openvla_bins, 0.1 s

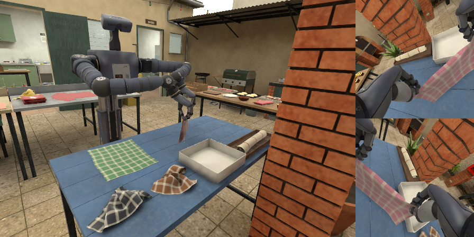R 38 -7 1007, -5 94 32, 100 5 1, 0, tips 16 42 123, 20 56 126, 4 55 125, -13 49 121, -28 51 109. L 73 -74 1211, -5 95 32, -96 -14 26, 0, tips 14 -44 123, 22 -53 126, 4 -53 124, -13 -47 122, -27 -49 109. Base. Camera 529, 4 -95 -32

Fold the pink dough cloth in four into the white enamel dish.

135 129 129 128 122 126 0 128 128 128 128 128 128 128 128 128 128 128 128 128 128 128 129 129 130 128 121 126 0 128 128 128 128 128 128 128 128 128 128 128 128 128 128 128 128 128 128
